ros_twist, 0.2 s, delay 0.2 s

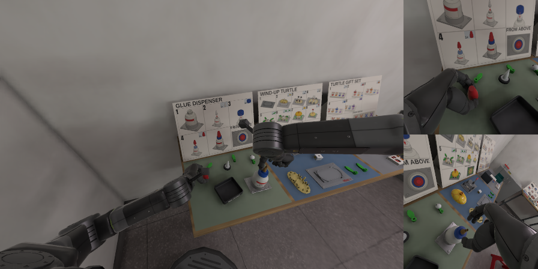R 456 -153 149, 1 1 -100, 65 -76 0, 44, tips 15 18 124, 24 77 125, 7 77 125, -10 40 66, -22 39 59. L 425 84 23, 29 -50 -81, -86 -51 0, 21, tips 16 -28 124, 24 -63 125, 6 -65 124, -10 -43 56, -22 -42 51. Base. Camera 107 20 581, 72 17 -67, 22 -98 -1

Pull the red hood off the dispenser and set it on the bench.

right_twist: {linear: {x: 0.000, y: -0.001, z: -0.086}, angular: {x: 0.00, y: -0.01, z: -0.60}}
right_gripper: {position: 0.046}
right_thumb: {thumb_x: 0.000, thumb_y: 0.000, thumb_z: 0.000}
right_index: {index_x: 0.000, index_y: 0.000, index_z: 0.000}
right_middle: {middle_x: 0.000, middle_y: 0.000, middle_z: 0.000}
right_ring: {ring_x: 0.000, ring_y: 0.000, ring_z: 0.000}
right_little: {little_x: 0.000, little_y: 0.000, little_z: 0.000}
left_twist: {linear: {x: 0.000, y: 0.000, z: 0.000}, angular: {x: 0.00, y: 0.00, z: 0.00}}
left_gripper: {position: 0.023}
left_thumb: {thumb_x: -0.005, thumb_y: 0.031, thumb_z: 0.005}
left_index: {index_x: 0.005, index_y: -0.020, index_z: 0.005}
left_middle: {middle_x: 0.001, middle_y: -0.014, middle_z: 0.003}
left_ring: {ring_x: 0.000, ring_y: 0.000, ring_z: 0.000}
left_little: {little_x: 0.000, little_y: 0.000, little_z: 0.000}
cmd_vel: {linear: {x: 0.000, y: 0.000}, angular: {z: 0.00}}
